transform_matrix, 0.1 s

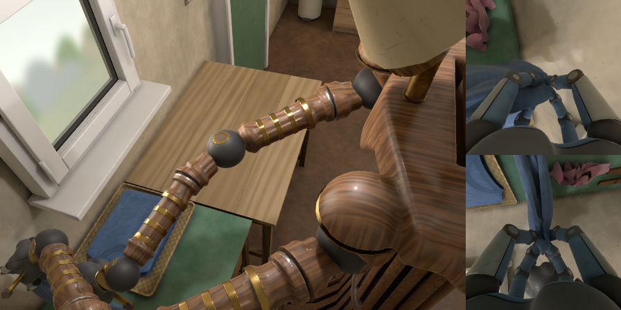R 758 455 1117, 70 13 -70, 49 62 61, 7, tips 0 -16 173, 15 0 174, -2 11 172, -8 -2 171. L 943 456 1117, 64 14 -76, 53 63 56, 7, tips 0 15 174, 14 1 173, -5 -12 172, -13 0 173. Base. Camera 157 611 2135, 26 -58 -77, -94 -35 -6
right matrix: -0.514 0.489 0.705 0.758 0.772 0.622 0.131 0.455 -0.375 0.611 -0.697 1.117; gripper: 0.007; thumb: 0.000 -0.016 0.173; index: 0.015 0.000 0.174; middle: -0.002 0.011 0.172; ring: -0.008 -0.002 0.171
left matrix: -0.558 0.531 0.638 0.943 0.761 0.633 0.138 0.456 -0.331 0.563 -0.757 1.117; gripper: 0.007; thumb: 0.000 0.015 0.174; index: 0.014 0.001 0.173; middle: -0.005 -0.012 0.172; ring: -0.013 0.000 0.173
base: 0.000 0.000 0.000

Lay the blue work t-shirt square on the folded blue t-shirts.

right matrix: -0.513 0.489 0.705 0.758 0.765 0.634 0.117 0.452 -0.390 0.599 -0.699 1.105; gripper: 0.000; thumb: 0.000 0.003 0.160; index: -0.017 0.000 0.149; middle: 0.000 -0.017 0.150; ring: 0.017 0.000 0.151
left matrix: -0.549 0.533 0.644 0.943 0.760 0.639 0.120 0.454 -0.347 0.555 -0.756 1.105; gripper: 0.000; thumb: 0.000 -0.004 0.160; index: -0.017 0.000 0.150; middle: 0.000 0.016 0.150; ring: 0.016 0.000 0.151
